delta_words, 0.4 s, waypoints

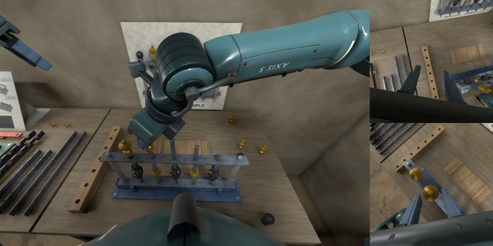R -83 257 226, -39 88 25, 52 -1 85, 41. L -376 140 374, 18 90 39, 89 1 -45, 44. Base. Head 0 43. Camera 564, 0 69 73, 100 0 0

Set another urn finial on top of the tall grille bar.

R right 74 up 21 away 13 tipaway 0 L right 1 down 1 near 1 tipaway 0 B500500500
